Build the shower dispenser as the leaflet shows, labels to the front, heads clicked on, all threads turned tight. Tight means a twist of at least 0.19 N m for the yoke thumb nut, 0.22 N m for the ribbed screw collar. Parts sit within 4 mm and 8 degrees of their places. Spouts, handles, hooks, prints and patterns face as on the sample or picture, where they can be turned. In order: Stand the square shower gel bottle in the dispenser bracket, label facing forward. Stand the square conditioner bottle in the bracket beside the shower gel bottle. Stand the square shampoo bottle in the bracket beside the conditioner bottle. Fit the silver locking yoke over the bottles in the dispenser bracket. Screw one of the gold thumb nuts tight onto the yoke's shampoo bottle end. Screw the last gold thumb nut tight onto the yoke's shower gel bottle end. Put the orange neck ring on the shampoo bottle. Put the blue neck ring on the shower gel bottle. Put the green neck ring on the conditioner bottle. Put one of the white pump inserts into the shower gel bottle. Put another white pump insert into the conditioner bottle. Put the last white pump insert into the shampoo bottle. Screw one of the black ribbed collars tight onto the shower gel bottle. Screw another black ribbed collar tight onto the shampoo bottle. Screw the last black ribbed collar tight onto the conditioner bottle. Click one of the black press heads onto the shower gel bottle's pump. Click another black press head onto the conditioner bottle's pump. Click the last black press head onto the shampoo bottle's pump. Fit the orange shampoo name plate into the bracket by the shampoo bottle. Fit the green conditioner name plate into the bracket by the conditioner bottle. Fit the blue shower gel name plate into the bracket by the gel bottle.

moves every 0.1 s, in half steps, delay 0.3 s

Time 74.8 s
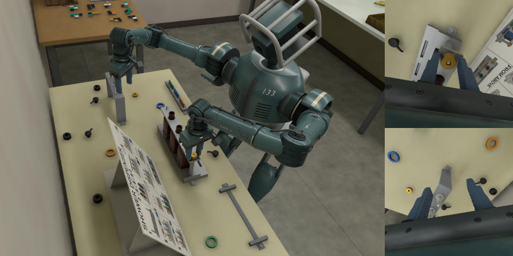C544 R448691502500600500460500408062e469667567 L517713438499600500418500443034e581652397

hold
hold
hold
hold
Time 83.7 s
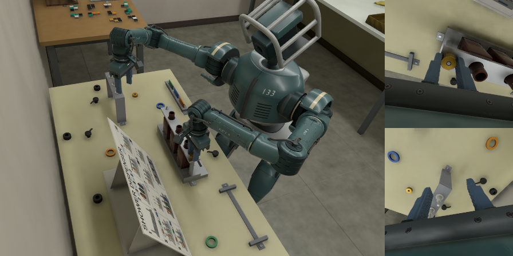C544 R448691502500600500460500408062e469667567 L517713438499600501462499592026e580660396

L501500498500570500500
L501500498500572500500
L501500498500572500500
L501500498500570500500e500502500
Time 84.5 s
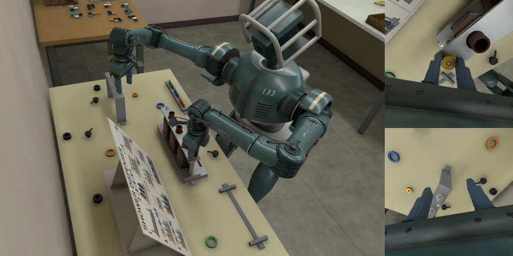C544 R448691503500600500460500408062e469668567 L517713438499600501565500576026e580662396

L501500496500570500500e503502497
L501500496500572500500
L501500496500570500500
L501500496500570500500
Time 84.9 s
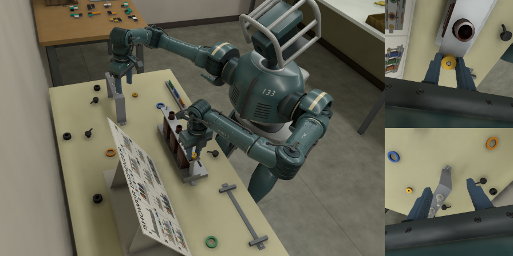C544 R448691502500600500460500408062e469667567 L517713438499600501594501534026e580663395

L501500496500570500500
L501500496500570500500e500500500
L501500496500570500500
L501500496500570500500
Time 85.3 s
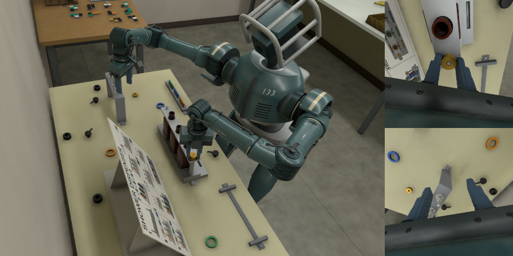C544 R448691503500600500460500408062e469667567 L517713438499600501599501489026e580665395

L499502496500570500500
L499502496500570500500
L499502496500570500500
L499502496500570500500e500500500
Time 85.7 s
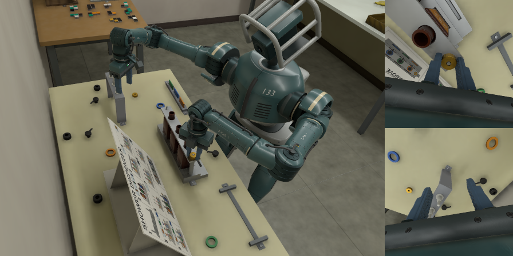C544 R448691503500600500460500408062e469667567 L517713438499600501581501441026e580666395

L499502496500570500500
L499502496500570500500
L499502496500570500500
L499502496500570500500
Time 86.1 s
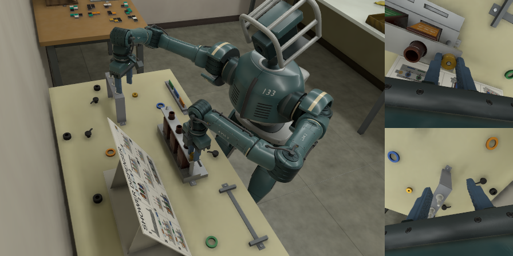C544 R448691503500600500460500408062e469667567 L517713438499600501541501409026e580666395

L500502498500570500500e500500500
L500502498500572500500
L500502498500560500500
L500502498500532500500
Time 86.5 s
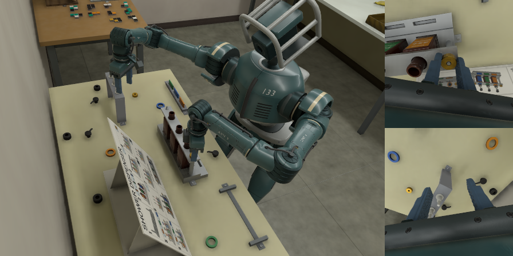C544 R448691503500600500460500408062e469667567 L517713438499600501490501400026e579667395

hold
hold
L500502498500500500510
L500502498500500500508
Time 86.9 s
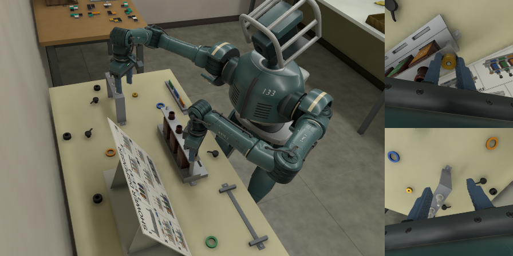C544 R448691503500600500460500408062e469667567 L517713438499600501463501407026e579668395

L500500500500496500500
L500500500500464500500
L500500500500422500500
L500500500500398500500e502490500
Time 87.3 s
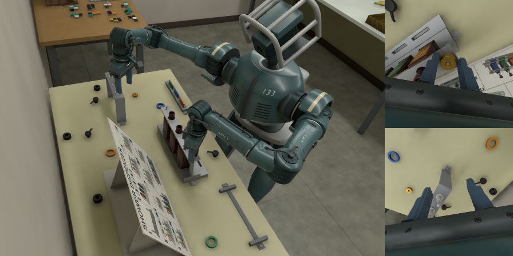C544 R448691502500600500460500408062e469667567 L517714438499600501467501406034e580668395

L500500500500392500500
L500500500500392500500
L500498500500394500500
L500498500500394500500e502492500
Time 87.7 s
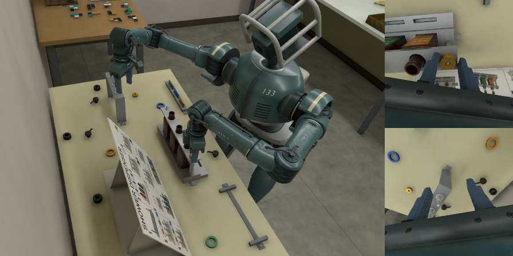C544 R448691502500600500460500408062e469667567 L517714438499600501530501405034e580667395

L500500502500392500500
L500500502500392500500
L500500500500392500500e499490502
L500500500500394500500
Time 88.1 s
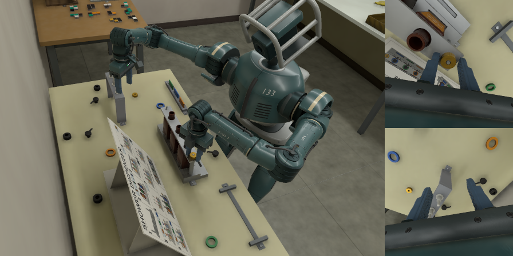C544 R448691502500600500460500408062e469667567 L517713438499600501593501464034e580666395

L500498500500392500500
L500498500500394500500e499490502
L500500500500394500500
L500500500500428500500
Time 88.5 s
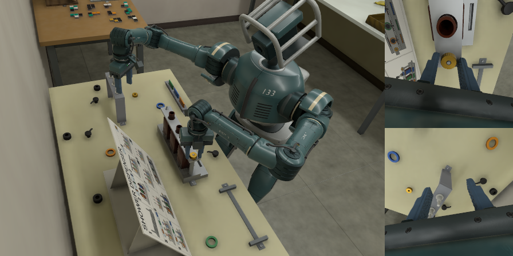C544 R448691502500600500460500408062e469667567 L517713438499600501595501531034e580664395

L500500500500470500500
hold
hold
L500500500500502500466
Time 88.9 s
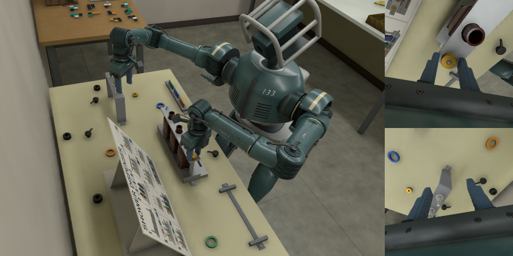C544 R448691502500600500460500408062e469667567 L517713438499600500566500575034e580663395

hold
hold
hold
L500500500500502500500
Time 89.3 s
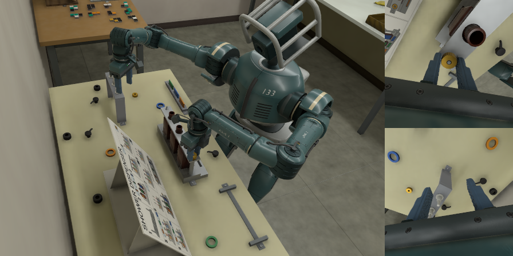C544 R448691502500600500460500408062e469667567 L517713438499600500567500575027e580663395

L500500500500522500500
L500500500500550500500e500498500
L500500500500564500500
L500500500500568500500
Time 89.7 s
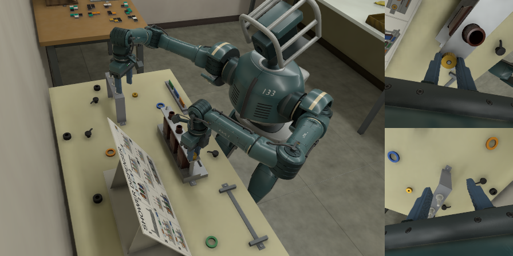C544 R448691502500600500460500408062e469667567 L517713438499600500571500570027e580663395

L500500500500568500500
L500500500500568500500
L500500500500568500500
L500500500500568500500e500500500
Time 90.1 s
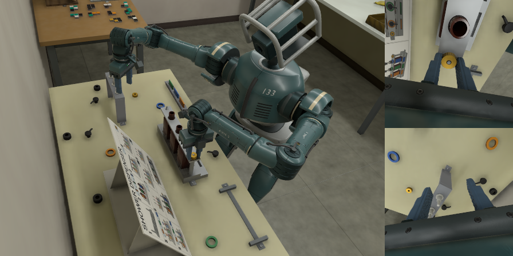C544 R448691502500600500460500408062e469667567 L517713438499600501597501522027e580664395

L500502502500554500500
L500500500500484500500
L500500500500466500500
hold
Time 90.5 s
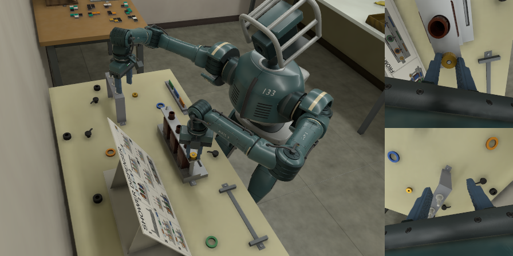C544 R448691502500600500460500408062e469667567 L517713438499600501599501486027e580664395

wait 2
L500500498500496500521
hold
L500500500500498500500
hold
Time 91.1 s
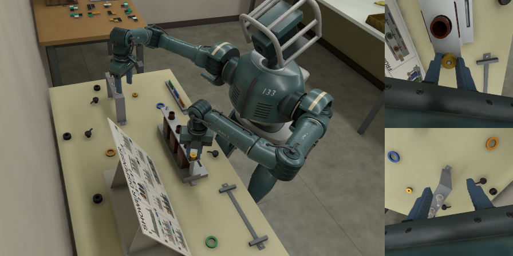C544 R448691502500600500460500408062e469667567 L517713438499600501600501498030e580665395

hold
hold
L502494500
L503478495
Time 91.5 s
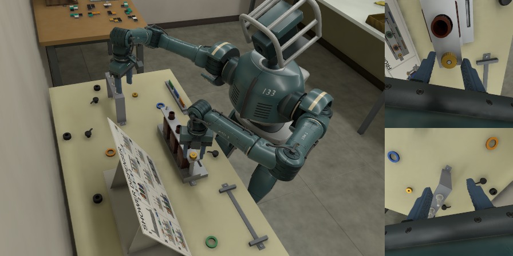C544 R448691502500600500460500408062e469667567 L517713438499600501600501499047e580665395

L510464483
L528462458500502500500
L547466434500504500500
L558470419500506500500
L560474414500508500500
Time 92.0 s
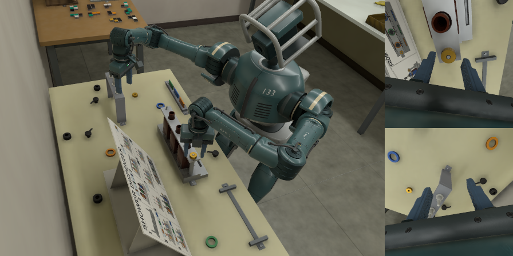C544 R448691503500600500460500408062e469667567 L519708435499600501600501499047e584662393

L560478412500510500500
L560480412500508498500e582498475
L560480414500508498500e580486483
L560480414500508498500e582478489
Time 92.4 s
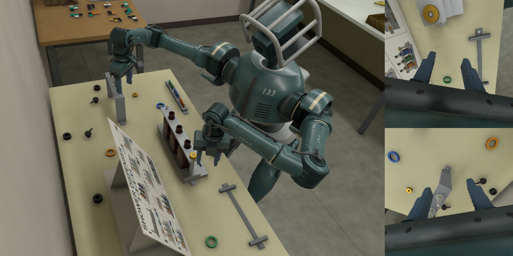C544 R448691502500600500460500408062e469667567 L533701415498600501600502493047e601662385

L560480414500508500500e577486493
L560480412500508500500e569498495
L560482414500508498500e564504498
L559482417500508498500e552502501
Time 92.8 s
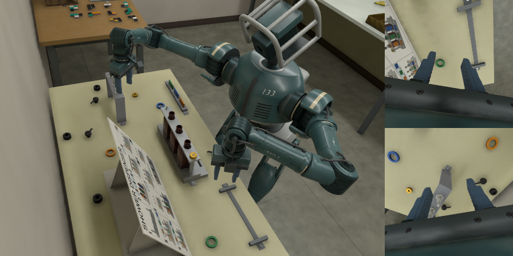C544 R448691502500600500460500408062e469667567 L544697399499600500599501488047e619659382

L553482424498506500500e546500503
L544484437498504500500e538492505
L533488452e526486506
L521494468e516490504
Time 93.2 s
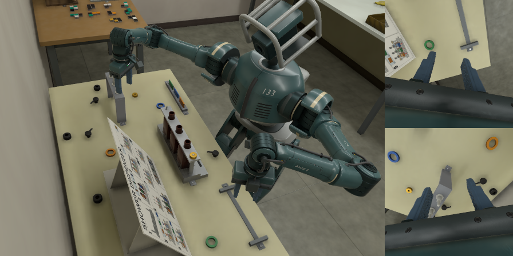C544 R448691502500600500460500408062e469667567 L557693380499600500598501482047e631660382

L509498485
hold
hold
hold
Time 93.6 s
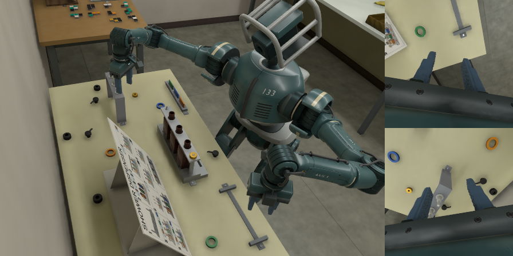C544 R448691502500600500460500408062e469667567 L563691371499600500598501481047e635658383

L500500500 B500500495
B501500482
B503499465
B505499451
B505499440
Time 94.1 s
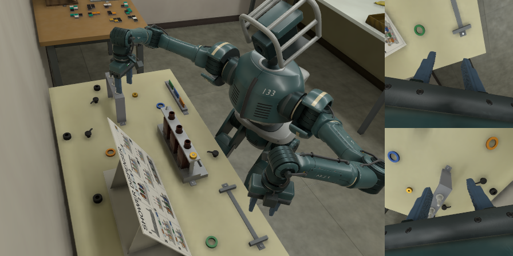C544 R448691505500600500458500409062e470667570 L561691371499600499598501479047e632658382

B505499433
B505498430
B506498432
B505499438
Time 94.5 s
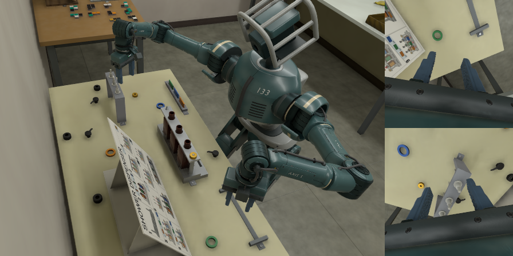C544 R447691525500600500446500416062e481667588 L539691376499600500594501465047e608658376

B504499448
B503499460
B502500476
hold
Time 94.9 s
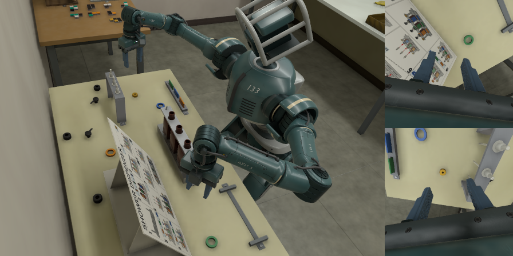C544 R453691554500600500429500430062e496667606 L511691389499600500584501445047e582658374

hold
hold
hold
hold
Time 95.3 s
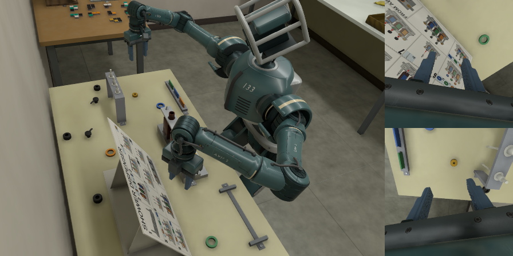C544 R454691560500600500426500433062e500667610 L505691392499600500581501442047e576658374

hold
R496516499500494500482
R493534498500484500500
R491550496500466500500
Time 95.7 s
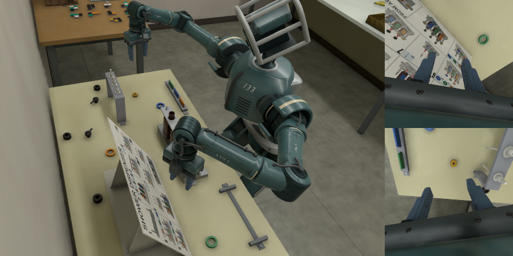C544 R454691559500600500426500433062e500667610 L505691392499600500581501442047e576658374

R489560497500448500500
R487564497500438500500
R489562497500436500500
R489562497500436500500
